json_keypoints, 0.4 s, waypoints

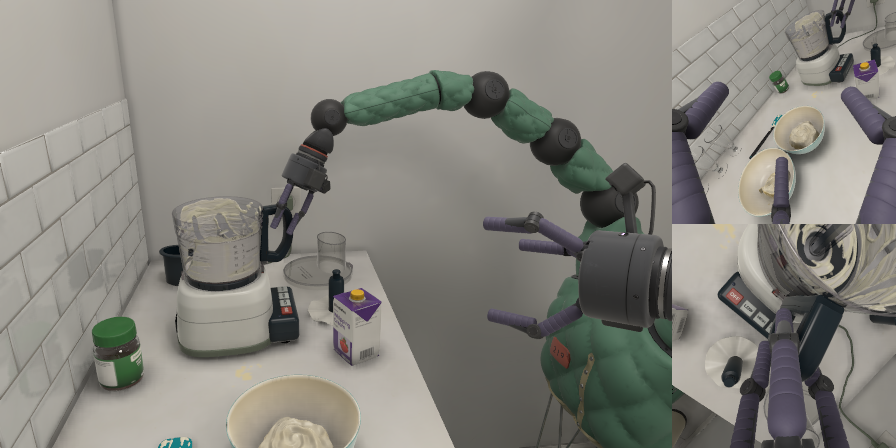R 770 -180 227, 44 20 -87, 89 -19 41, 33. L 544 366 374, 67 -72 -15, -73 -68 1, 102. Camera 778 846 600, -11 -93 -34, -99 12 0
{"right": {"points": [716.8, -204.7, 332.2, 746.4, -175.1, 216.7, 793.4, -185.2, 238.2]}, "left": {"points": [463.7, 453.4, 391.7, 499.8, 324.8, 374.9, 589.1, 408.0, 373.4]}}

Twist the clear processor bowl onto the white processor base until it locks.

{"right": {"points": [706.1, -154.1, 329.8, 756.2, -139.2, 221.4, 772.4, -147.5, 229.6]}, "left": {"points": [464.0, 453.1, 391.6, 500.2, 324.5, 374.8, 589.4, 407.7, 373.4]}}
